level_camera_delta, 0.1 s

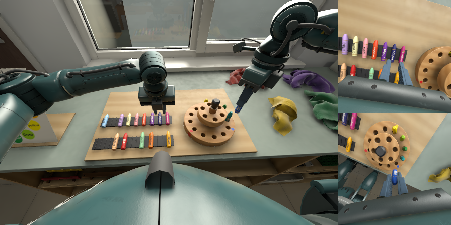R 232 275 291, -2 100 -2, 73 3 69, 14. L -36 364 331, 2 98 22, 100 -2 2, 21. Base. Head -3 49. Camera 466, 0 75 66, 100 0 0

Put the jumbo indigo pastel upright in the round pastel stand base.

R504541499502502499494 L495518506484498501500
